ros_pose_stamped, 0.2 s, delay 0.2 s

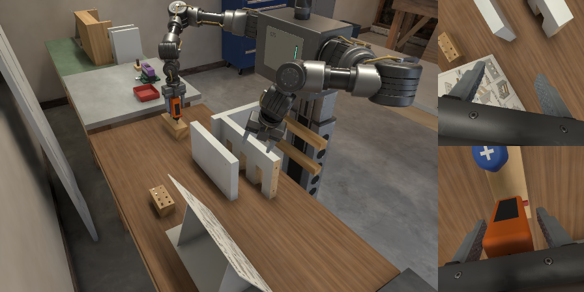R 462 -376 169, 0 0 -100, -100 1 0, 70. L 470 292 346, 0 -37 -93, -68 68 -27, 72. Base. Camera 997 930 937, -42 -69 -59, -85 52 -1
right_pose: {position: {x: 0.4624, y: -0.3758, z: 0.1693}, orientation: {x: -0.704, y: 0.710, z: 0.001, w: 0.002}}
right_gripper: {position: 0.0704}
left_pose: {position: {x: 0.4698, y: 0.2920, z: 0.3460}, orientation: {x: 0.361, y: -0.913, z: 0.177, w: 0.070}}
left_gripper: {position: 0.0718}
base: {forward: 0.0000, left: 0.0000, turn_left: 0.000}

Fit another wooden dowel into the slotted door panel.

right_pose: {position: {x: 0.4616, y: -0.3759, z: 0.1725}, orientation: {x: -0.704, y: 0.710, z: 0.000, w: 0.002}}
right_gripper: {position: 0.0768}
left_pose: {position: {x: 0.4725, y: 0.2895, z: 0.3438}, orientation: {x: 0.359, y: -0.915, z: 0.175, w: 0.066}}
